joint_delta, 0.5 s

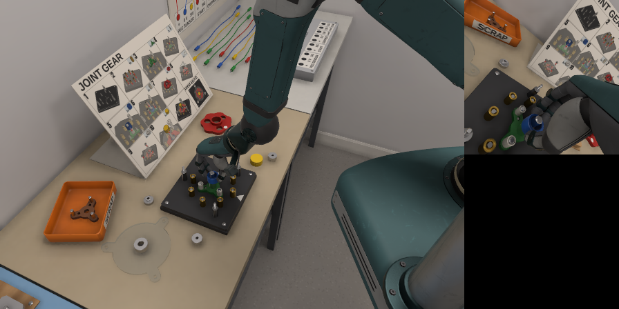R joints -45 55 118 -30 0, 395 360 76, 0 0 -100, 70 71 0, 22, tips 15 27 124, 24 65 126, 7 63 125. Torso joints 836. Base. Camera -177 401 733, 69 -11 -72, -15 -99 1

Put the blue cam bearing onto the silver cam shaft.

R500517491491500485t500509498i499494499m500497499 B500500500
